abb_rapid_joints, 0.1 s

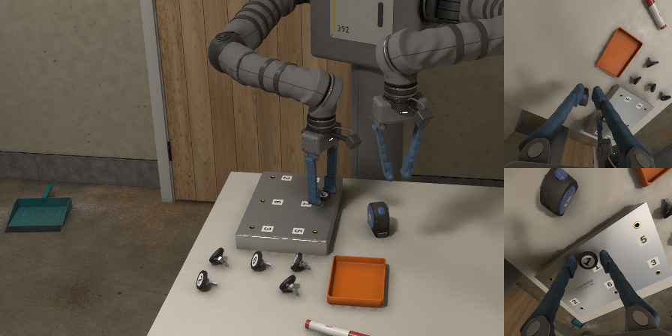R joints 75 -1 -86 79 -141 111 135, 487 118 873, 0 0 -100, 100 -2 0, 49. L joints 105 55 -105 97 -115 105 -127, 541 329 1006, 0 0 -100, 70 -71 0, 18. Camera 1888 979 1776, -71 -54 -45, -58 81 -5
T_ROB_R: MoveAbsJ [75.2,-0.9,-86.1,78.8,-141.3,110.6,134.6], vmax, fine, tool0;
T_ROB_R: g_MoveTo 49.2;
T_ROB_L: MoveAbsJ [105.4,54.8,-105.1,97.2,-114.7,104.6,-127.1], vmax, fine, tool0;
T_ROB_L: g_MoveTo 17.6;

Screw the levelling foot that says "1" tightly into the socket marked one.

T_ROB_R: MoveAbsJ [78.4,-0.7,-90.3,78.7,-134.7,105.8,103.0], vmax, fine, tool0;
T_ROB_R: g_MoveTo 49.8;
